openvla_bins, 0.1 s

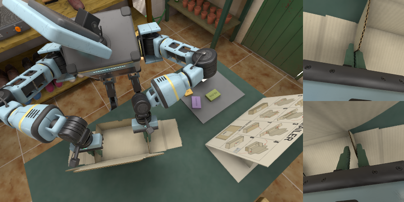R -240 226 661, 9 63 77, -99 16 -2, 18. L -16 182 723, 13 82 56, -98 17 -3, 2. Base. Camera 734, -7 -49 -87

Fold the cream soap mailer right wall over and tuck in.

128 129 128 128 128 128 42 128 128 128 128 128 128 0 128 128 128
